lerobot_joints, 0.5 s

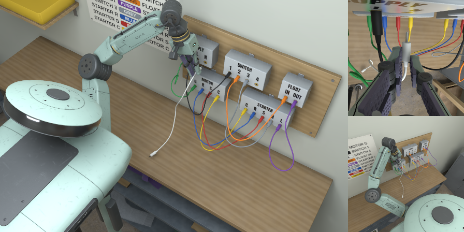R joints -45 116 53 85 -124 -105 -63, 669 -106 407, 10 -34 -93, 2 -94 34, 11. Torso joints 621. Base. Camera -238 -639 1410, 52 37 -77, 56 -83 -1
{"j1.pos": -45.0, "j2.pos": 115.8, "j3.pos": 52.8, "j4.pos": 85.3, "j5.pos": -124.1, "j6.pos": -105.2, "j7.pos": -62.7, "grip.pos": 9, "t1.pos": 620.5, "forward.pos": 0.0, "left.pos": 0.0, "turn_left.pos": 0.0}

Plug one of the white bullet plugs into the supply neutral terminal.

{"j1.pos": -44.5, "j2.pos": 116.3, "j3.pos": 54.2, "j4.pos": 83.7, "j5.pos": -123.6, "j6.pos": -104.5, "j7.pos": -61.0, "grip.pos": 0, "t1.pos": 620.7, "forward.pos": 0.2, "left.pos": -0.1, "turn_left.pos": 0.0}
